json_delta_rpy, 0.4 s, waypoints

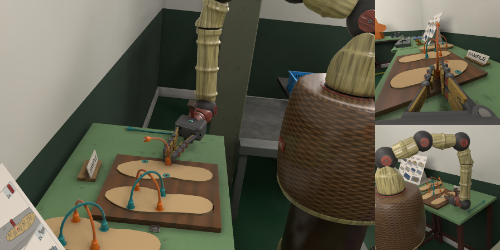R 526 8 50, 39 90 -19, 92 -40 1, 12. Camera 537 999 589, -5 -91 -41, -100 1 9

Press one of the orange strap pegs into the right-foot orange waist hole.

{"arm": {"position": {"x": -2.5, "y": -0.1, "z": -10.2}, "rotation": {"roll": -0.7, "pitch": 0.5, "yaw": 0.0}, "grip": 0.00}}
